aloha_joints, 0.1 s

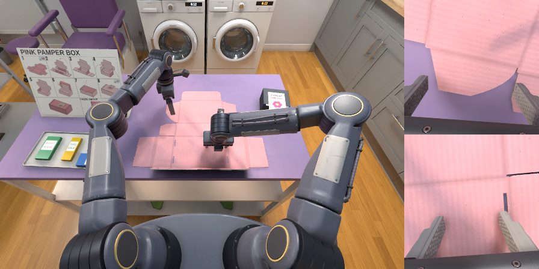R joints 20 65 55 112 -97 68 87, 461 -61 17, 28 0 -96, 0 -100 0, 69. L joints 10 82 68 35 -81 93 -59, 668 140 57, -5 -7 -100, -99 -14 5, 110. Torso joints 492. Base. Head 0 55. Camera 43 -1 695, 57 0 -82, 0 -100 0
[0.179, 1.426, 1.179, 0.607, -1.410, 1.622, -1.035, 1.00, 0.353, 1.142, 0.956, 1.950, -1.698, 1.189, 1.518, 0.63, 0.492, 0.000, 0.000, 0.000, -0.001, 0.960]

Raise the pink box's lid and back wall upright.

[0.091, 1.494, 1.130, 0.425, -1.432, 1.633, -1.078, 1.00, 0.355, 1.164, 0.934, 1.943, -1.722, 1.176, 1.516, 0.63, 0.491, 0.000, 0.000, 0.000, 0.001, 0.958]
